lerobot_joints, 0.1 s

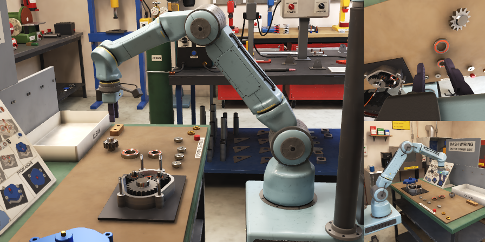R joints 0 30 -13 84 -15 78 -38, 601 -81 162, 0 0 -100, 2 -100 0, 37. Torso joints 468. Base. Camera 203 1221 563, 13 -95 -30, -99 -13 -3
{"j1.pos": 0.0, "j2.pos": 30.5, "j3.pos": -13.1, "j4.pos": 84.3, "j5.pos": -14.9, "j6.pos": 78.0, "j7.pos": -37.7, "grip.pos": 51, "t1.pos": 468.1, "forward.pos": 0.0, "left.pos": 0.0, "turn_left.pos": 0.0}

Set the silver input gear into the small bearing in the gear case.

{"j1.pos": 4.6, "j2.pos": 35.5, "j3.pos": -13.0, "j4.pos": 78.4, "j5.pos": -14.4, "j6.pos": 78.9, "j7.pos": -41.7, "grip.pos": 51, "t1.pos": 468.1, "forward.pos": 0.0, "left.pos": -0.2, "turn_left.pos": 0.0}
